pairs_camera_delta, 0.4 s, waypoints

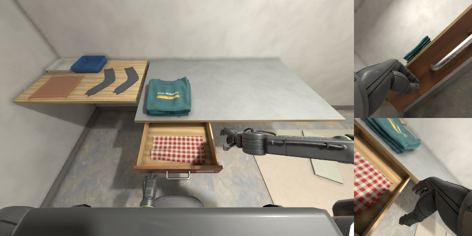R 237 114 586, 0 62 79, -3 -79 62, 68, tips 13 -1 104, 17 80 105, 3 80 106, -11 80 102, -23 80 90. L -112 307 619, 0 -7 100, -1 100 7, 0, tips 13 -33 105, 18 -43 106, 4 -42 105, -11 -42 102, -24 -44 92. Base. Head 0 52. Camera 1403, 0 -62 -79

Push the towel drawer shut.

R: position x=+0 y=+0 z=+0 grip=+1 thumb thumb_x=+0 thumb_y=+0 thumb_z=+0 index index_x=+0 index_y=+0 index_z=+0 ring ring_x=+0 ring_y=+0 ring_z=+0 little little_x=+0 little_y=+1 little_z=+0 | L: position x=+0 y=-20 z=+16 rotation rx=+2.0 ry=+0.1 rz=-0.1 grip=+1 thumb thumb_x=+1 thumb_y=-12 thumb_z=-5 index index_x=+0 index_y=+7 index_z=-3 middle middle_x=+0 middle_y=+3 middle_z=-1 little little_x=+0 little_y=-1 little_z=+0 | base forward=+0 left=+0 turn_left=+0.0
